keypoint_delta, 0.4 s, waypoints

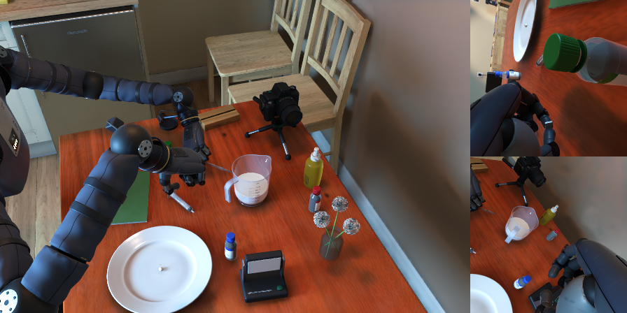R -118 723 687, 0 100 0, 75 0 66, 8, tips 18 30 107, 18 64 108, 6 43 74, -10 40 66, -21 39 60. L -100 999 1047, 53 84 -11, 20 0 98, 0, tips 18 -37 107, 19 -51 108, 7 -44 68, -10 -41 61, -21 -40 55. Base. Camera 1782, -1 68 74, 100 1 0

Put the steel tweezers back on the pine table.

R501500500495500497501500503t500501500i500499500m500500500r501500499l500500500 L516516496448526516447526507t501497499i501503499m500500499r500500500l500500500 B500500500
